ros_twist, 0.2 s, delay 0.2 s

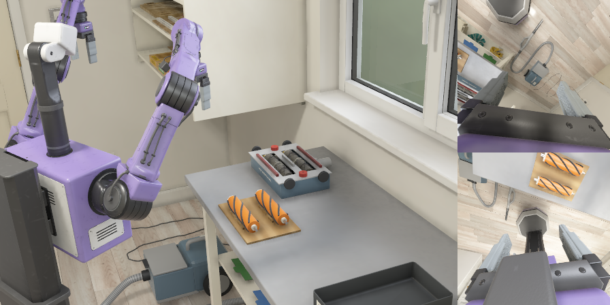R 473 -87 399, 0 0 -100, 0 -100 0, 94. L 421 381 492, 0 0 -100, 0 100 0, 94. Base. Camera -707 -1330 964, 67 63 -40, 66 -75 -6

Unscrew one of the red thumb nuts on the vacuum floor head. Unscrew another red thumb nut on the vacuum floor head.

right_twist: {linear: {x: -0.001, y: -0.003, z: -0.002}, angular: {x: 0.00, y: 0.00, z: 0.00}}
right_gripper: {position: 0.094}
left_twist: {linear: {x: 0.003, y: 0.000, z: 0.000}, angular: {x: 0.00, y: 0.00, z: 0.00}}
left_gripper: {position: 0.094}
cmd_vel: {linear: {x: 0.293, y: -0.013}, angular: {z: -0.49}}
